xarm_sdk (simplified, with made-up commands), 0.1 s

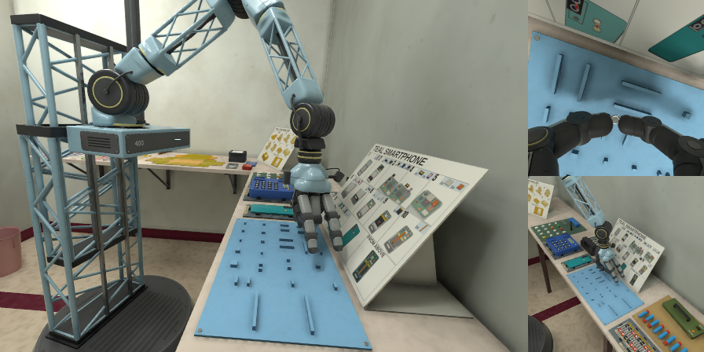R 698 -72 42, 3 -3 -100, 49 -87 4, 5, tips 0 -16 158, 30 116 163, 0 12 160, -30 116 164. Camera 740 -684 314, -25 94 -22, 96 27 6
arm.set_servo_cartesian([697.8, -72.2, 42.1, 178.0, -0.6, 29.4])
arm.set_gripper_position(27)
arm.move_thumb(0.0, -15.7, 157.6)
arm.move_index(30.3, 116.4, 163.5)
arm.move_middle(0.0, 12.4, 159.6)
arm.move_ring(-30.3, 116.0, 163.9)

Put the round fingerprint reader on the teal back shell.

arm.set_servo_cartesian([670.7, -11.0, 42.0, 178.2, -0.3, 38.6])
arm.set_gripper_position(12)
arm.move_thumb(0.0, -15.0, 157.0)
arm.move_index(30.3, 116.0, 163.7)
arm.move_middle(0.0, 11.0, 158.5)
arm.move_ring(-30.3, 115.7, 164.1)
